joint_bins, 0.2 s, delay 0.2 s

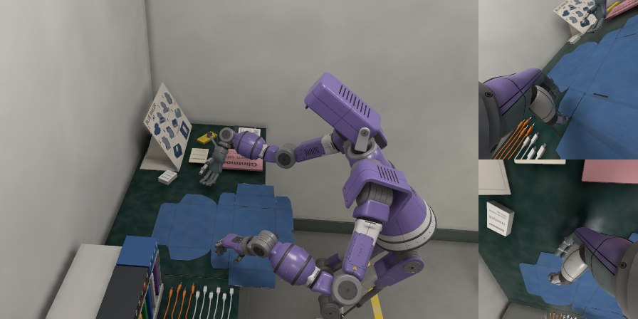R joints 80 10 21 48 31 -90 102, 697 -229 853, 51 83 -21, -11 -18 -98, 42, tips 15 19 124, 21 75 126, 4 75 126, -12 75 122. L joints 45 48 -18 110 58 -55 -8, 535 215 849, 21 -11 -97, -80 55 -23, 42, tips 15 -18 124, 21 -75 126, 4 -76 126, -12 -76 122. Torso joints 393. Base. Camera 479 1323 2065, 3 -82 -58, -100 -6 4

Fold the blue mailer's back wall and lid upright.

128 128 128 128 128 128 128 109 128 128 128 128 128 128 128 128 128 128 128 128 123 128 119 151 127 117 125 112 128 128 128 128 128 128 128 128 128 128 128 128 128 128 128 128
